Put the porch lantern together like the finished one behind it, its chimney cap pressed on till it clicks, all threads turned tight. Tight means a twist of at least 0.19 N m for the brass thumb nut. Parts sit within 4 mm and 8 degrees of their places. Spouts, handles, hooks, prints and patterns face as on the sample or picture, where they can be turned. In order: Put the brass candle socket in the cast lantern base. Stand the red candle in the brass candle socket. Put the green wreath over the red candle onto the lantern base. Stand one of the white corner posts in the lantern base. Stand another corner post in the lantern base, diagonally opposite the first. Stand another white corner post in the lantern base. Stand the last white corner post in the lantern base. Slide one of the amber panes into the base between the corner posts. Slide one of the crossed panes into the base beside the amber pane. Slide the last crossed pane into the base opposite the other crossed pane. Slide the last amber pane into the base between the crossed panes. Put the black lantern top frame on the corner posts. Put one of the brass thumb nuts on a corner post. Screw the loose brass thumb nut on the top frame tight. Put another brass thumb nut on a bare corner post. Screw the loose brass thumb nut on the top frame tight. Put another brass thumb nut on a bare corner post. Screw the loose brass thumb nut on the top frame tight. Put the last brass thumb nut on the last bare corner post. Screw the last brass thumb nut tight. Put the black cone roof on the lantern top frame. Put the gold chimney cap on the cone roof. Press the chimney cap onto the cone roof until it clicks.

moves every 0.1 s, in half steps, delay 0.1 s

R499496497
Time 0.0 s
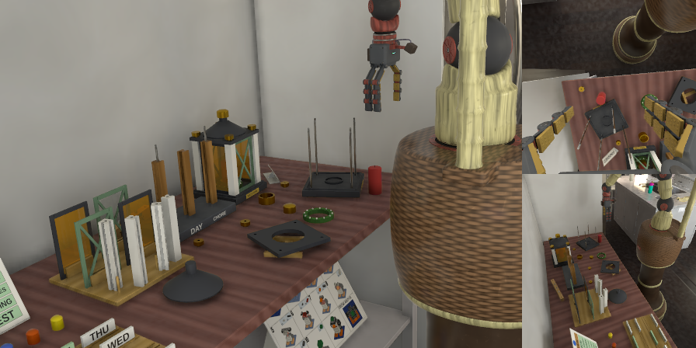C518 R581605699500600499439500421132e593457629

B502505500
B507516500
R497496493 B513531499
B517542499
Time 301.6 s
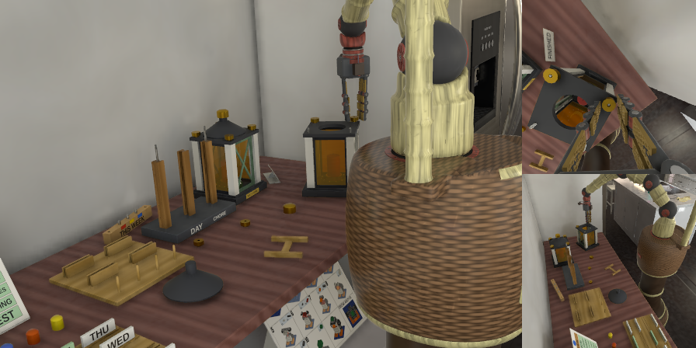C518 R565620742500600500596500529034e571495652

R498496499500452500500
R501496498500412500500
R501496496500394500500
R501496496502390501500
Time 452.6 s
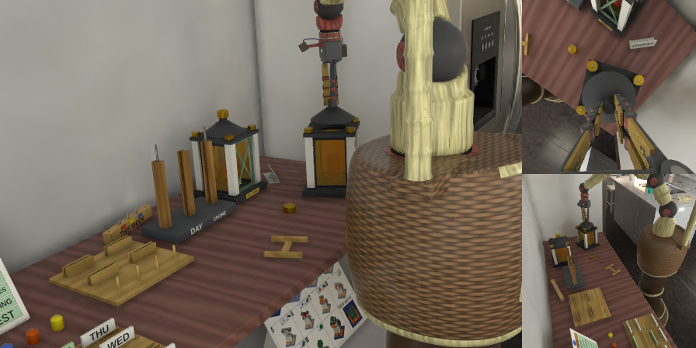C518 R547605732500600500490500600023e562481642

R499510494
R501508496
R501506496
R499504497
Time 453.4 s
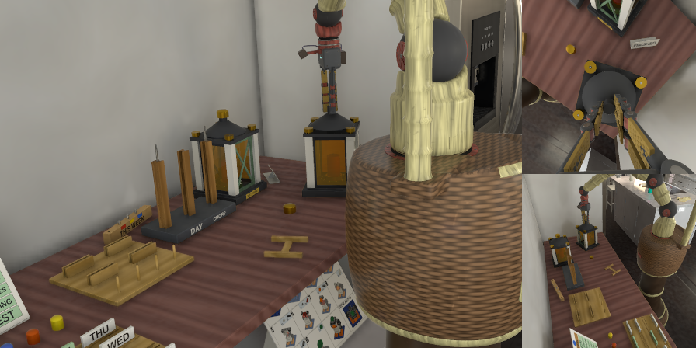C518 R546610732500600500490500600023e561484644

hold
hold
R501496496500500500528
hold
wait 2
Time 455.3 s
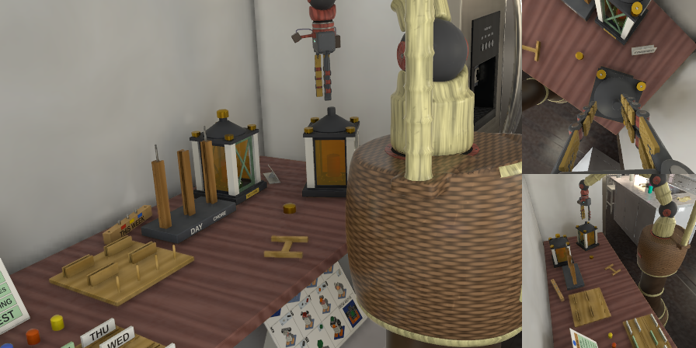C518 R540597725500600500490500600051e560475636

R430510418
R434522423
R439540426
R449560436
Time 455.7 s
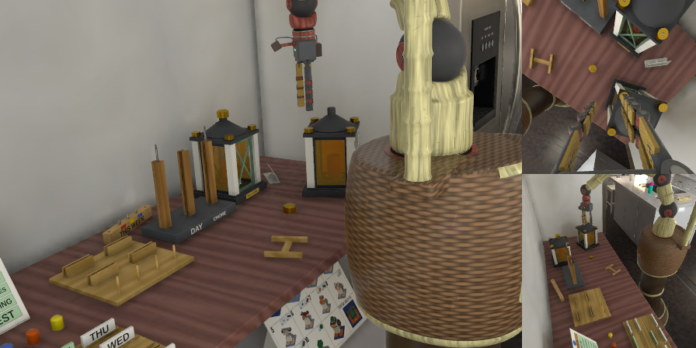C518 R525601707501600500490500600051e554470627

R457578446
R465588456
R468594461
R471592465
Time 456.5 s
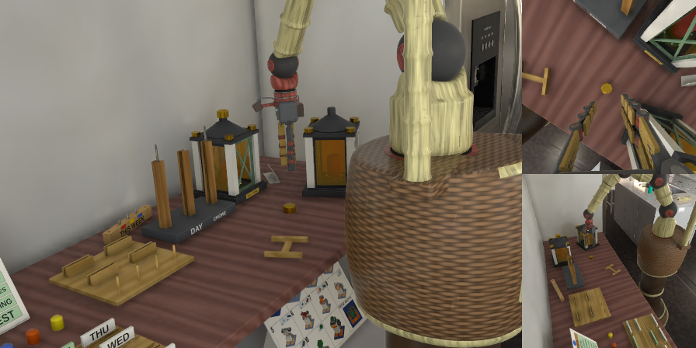C518 R510641690501600499490501600051e540486632

R492586487
R497566493
R501542496
R501516498
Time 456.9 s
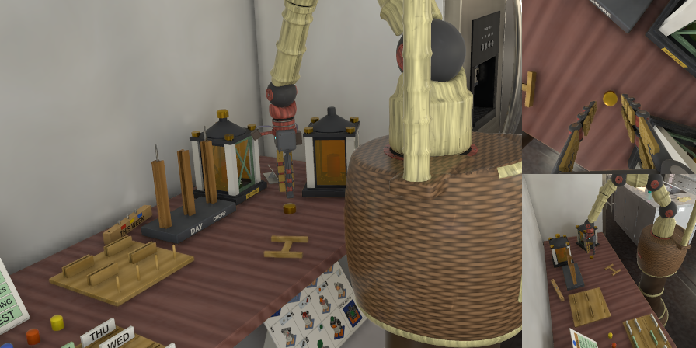C518 R508658688501600499490501600051e535499638

R501502496
hold
hold
hold
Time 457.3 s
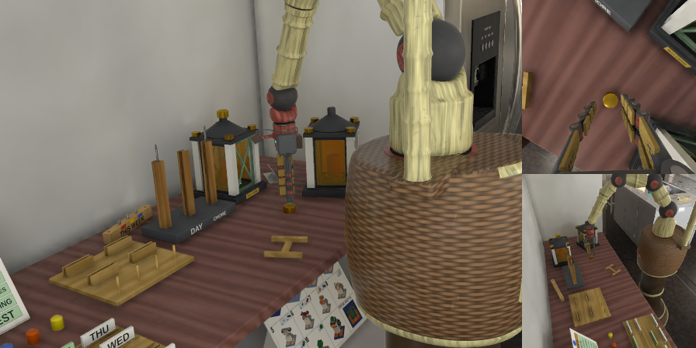C518 R508660688501600500490500600051e534501639

hold
hold
R503508502
R505522503
R503532502
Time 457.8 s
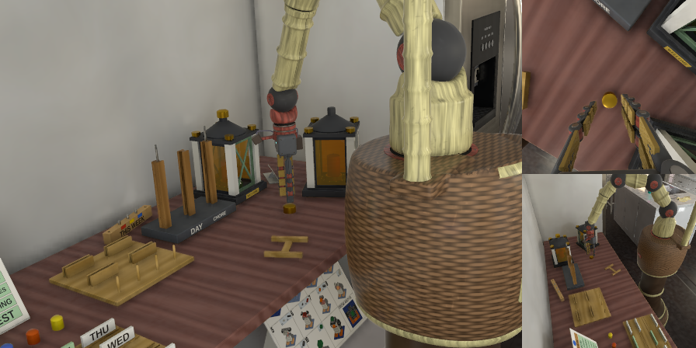C518 R509661688501600500490501600051e534501639

R500536500
R499530497
R501522496
R502508497
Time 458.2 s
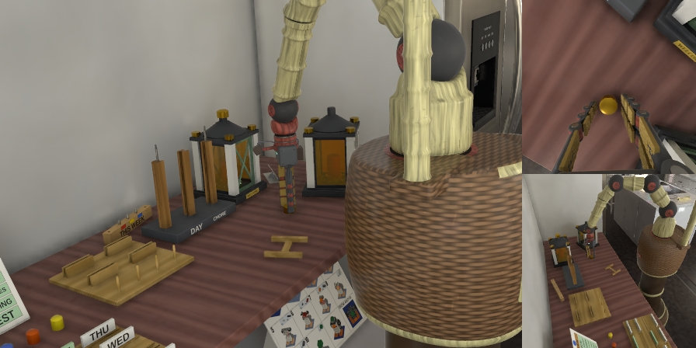C518 R508669689501600499490501600051e533508642

hold
hold
hold
R499498497500500500472
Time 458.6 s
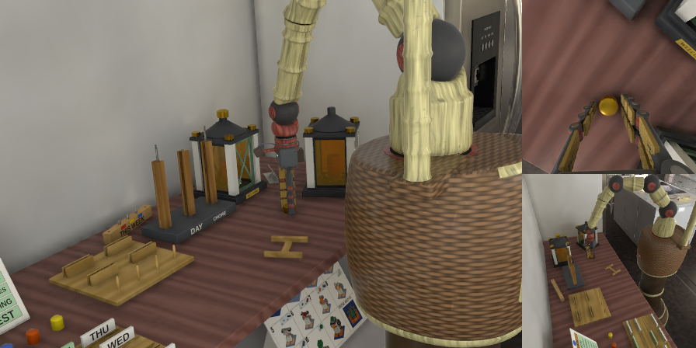C518 R509670689500600500490500600051e533509642

hold
hold
hold
hold
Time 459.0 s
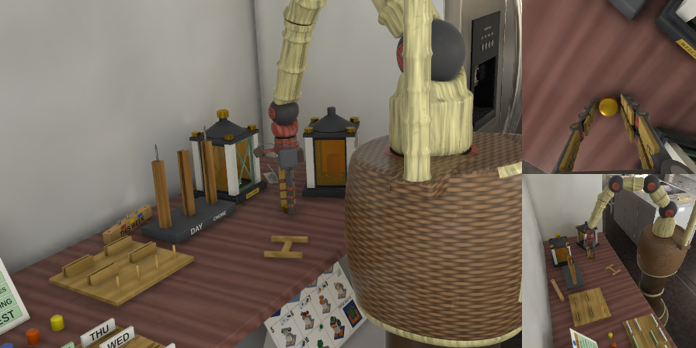C518 R509670689501600499490501600047e533509642

hold
hold
hold
hold
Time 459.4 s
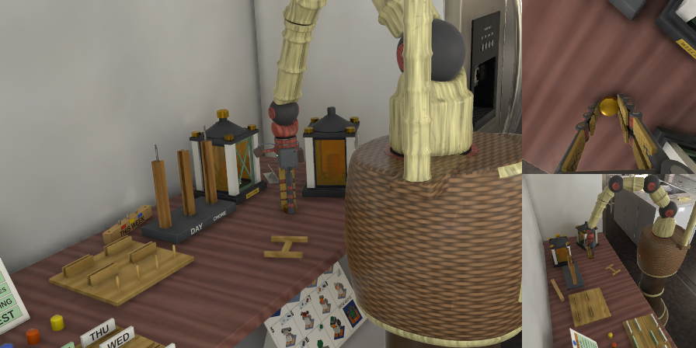C518 R509670689500600499490501600036e533509642

hold
R499492497
R499478497
R501460498
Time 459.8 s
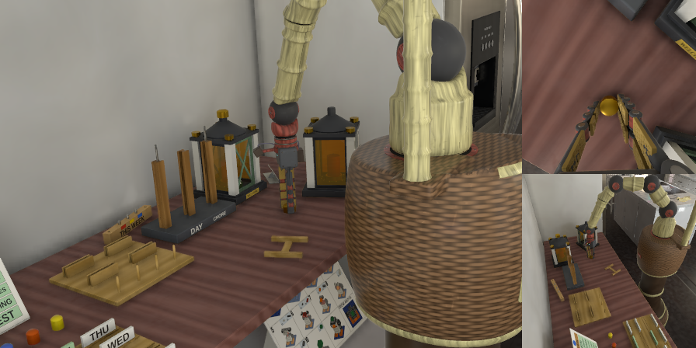C518 R509670689500600499490501600035e533509642

R502438497
R501420498
R506406502
R512400508
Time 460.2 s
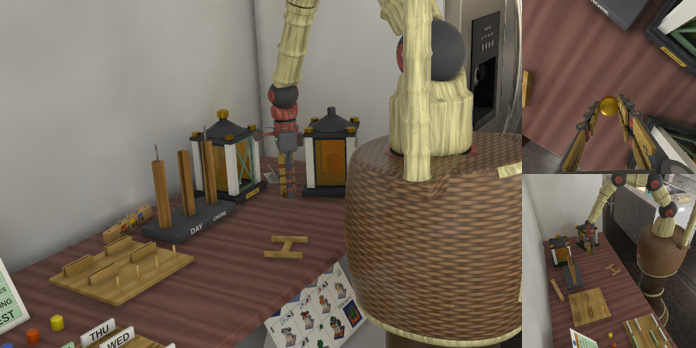C518 R509656689500600500490500600035e535499638

R517398517
R524400521
R526400525
R527400524
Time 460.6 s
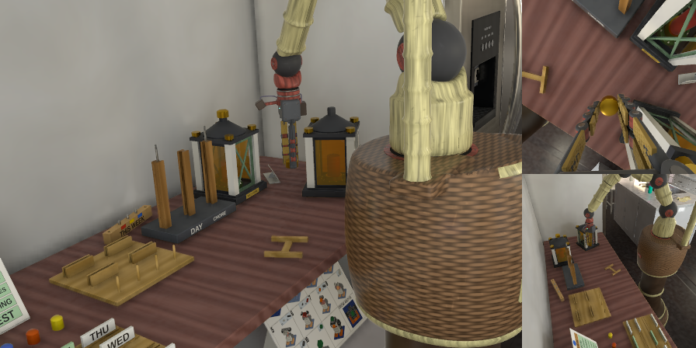C518 R513635693500600500490500600035e541485633

R529400525
R529402528
R533406533
R539412539
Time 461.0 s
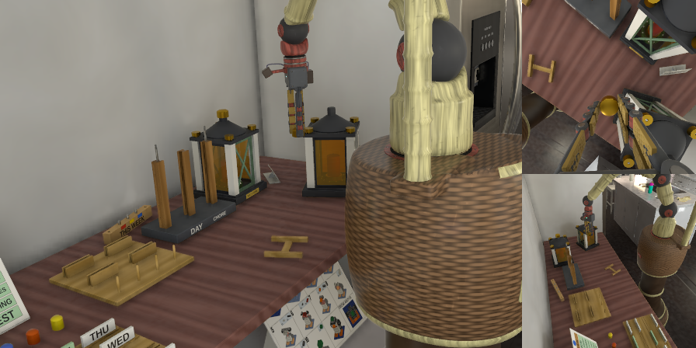C518 R519614700500600500490500600035e548474628

R551430552
R562452562
R569476569
R570490571
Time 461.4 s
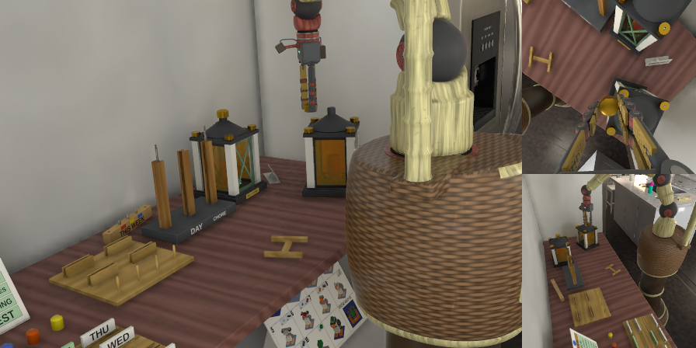C518 R531601712500600499490501600035e555471629

R568498567
R564498562
R552498551
R540498537
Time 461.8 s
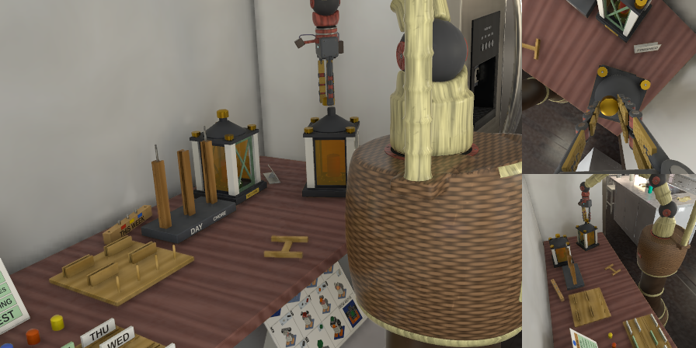C518 R545601727500600499490501600035e561477637

R526496523
R513496509
R504496501
hold
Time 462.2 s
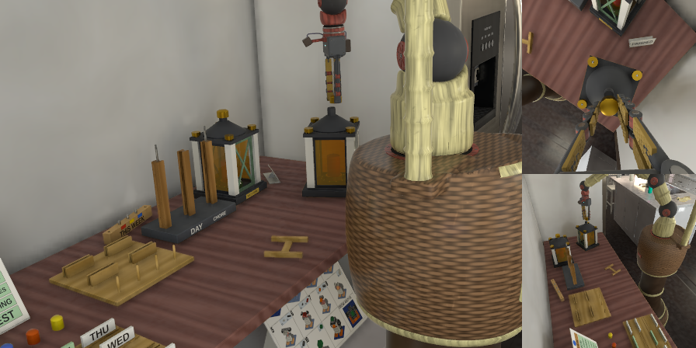C518 R550602732500600499490501600035e564480641

hold
hold
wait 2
R493498495
R485502494
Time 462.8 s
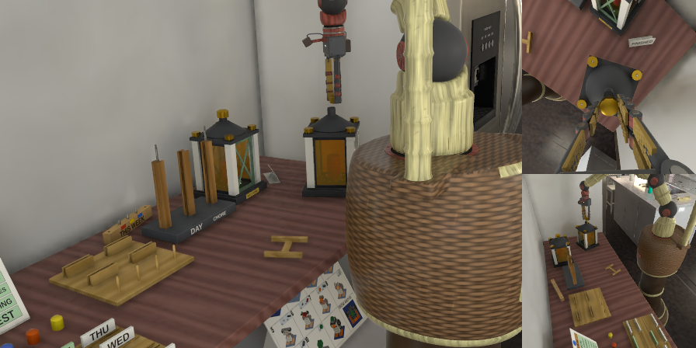C518 R550602733500600499490501600035e564480641

R482504495
R485504494
R491504496
R498504496
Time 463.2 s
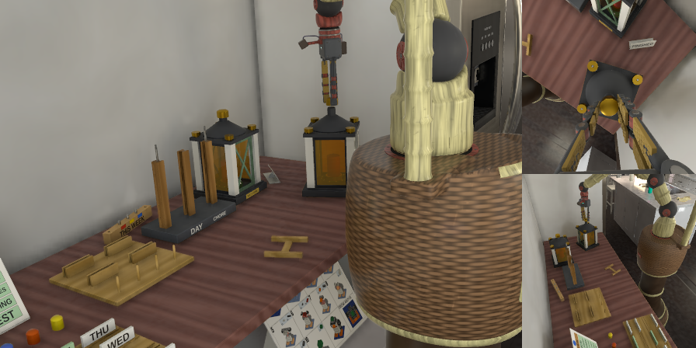C518 R546603732501600499490501600035e562481642

R502502497
R502502497
R499508497
R499512497
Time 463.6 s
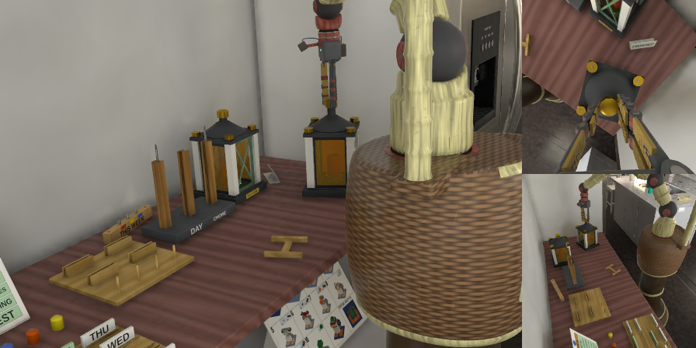C518 R546605732500600499490501600035e562482642

R501508496
R501500496
hold
hold
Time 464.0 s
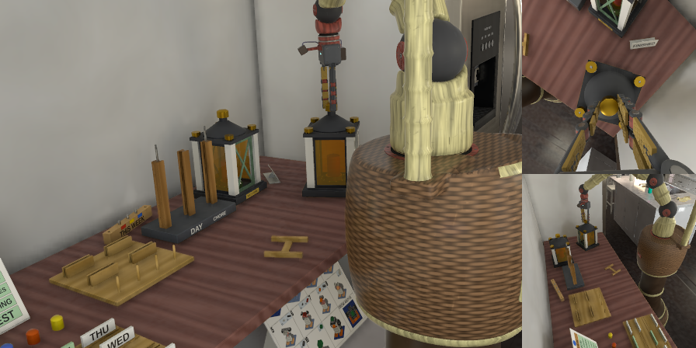C518 R546607732500600499490501600035e562483643

hold
R499496497500500500510
hold
hold
R501496496
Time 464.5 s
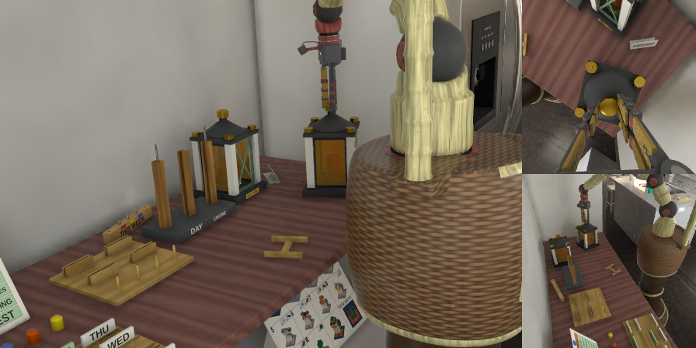C518 R546607732500600499490501600037e562483643

hold
hold
R501494496
R501482498
R501470498
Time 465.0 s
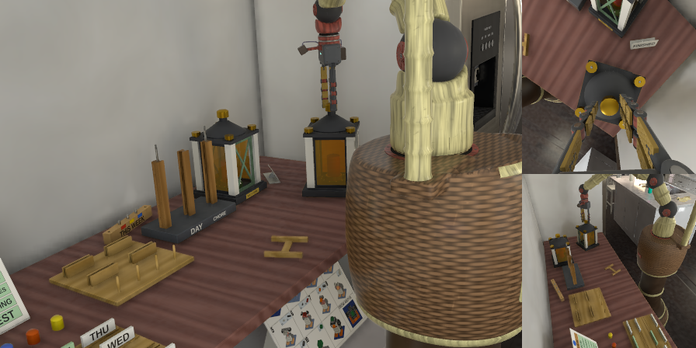C518 R546607732500600499490501600045e562483643

R501466498
R501470496
R502480497
hold
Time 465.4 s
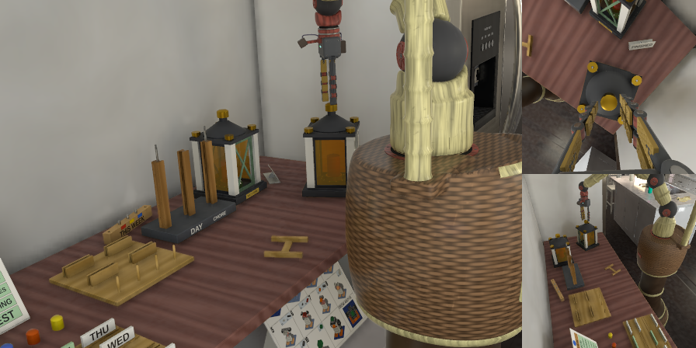C518 R546601732500600500490500600045e562480641

hold
R499496497
R501494496502498501460
R501494496502498501460
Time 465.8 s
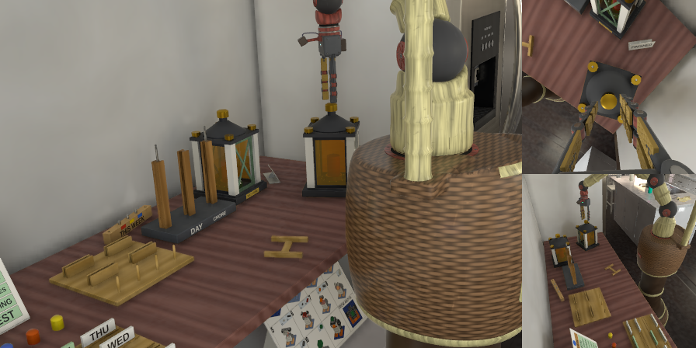C518 R546601732500600499490501600045e562480641

R501496496500500500460
hold
hold
hold
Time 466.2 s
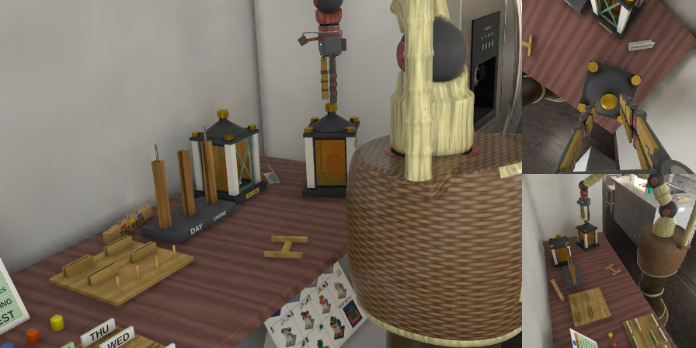C518 R546601732500600500490500599044e562480641

R501496496500500500461
hold
hold
hold
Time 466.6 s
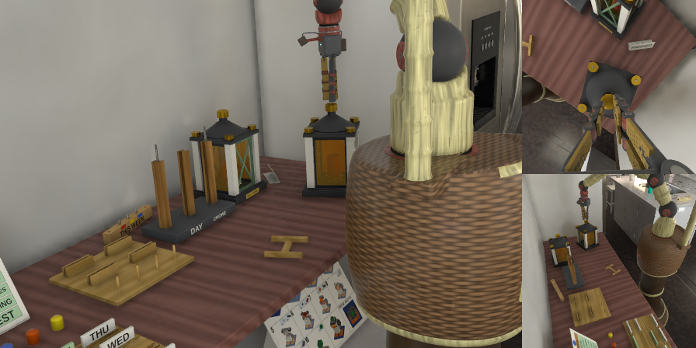C518 R546601732500600499490501599014e562480641

hold
hold
hold
R501502496
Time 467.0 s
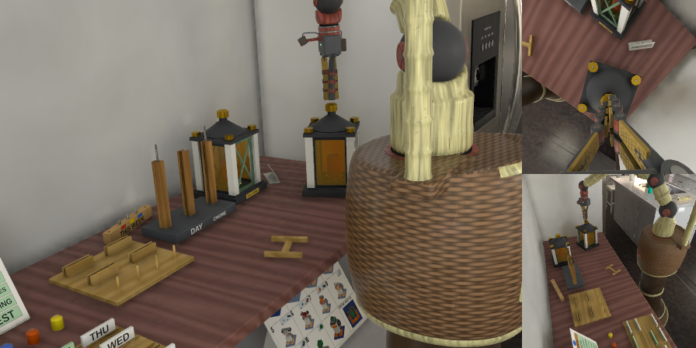C518 R546601732500600499490501599000e562480641

R501508496
R501512496
R499508497
R499504497
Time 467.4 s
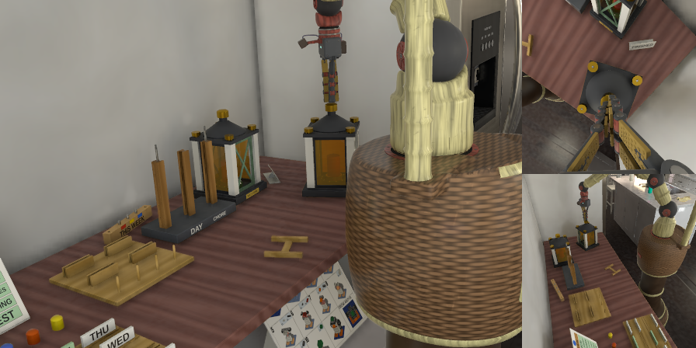C518 R546603732500600499490501599000e562481642

hold
hold
R501506496
R501512496
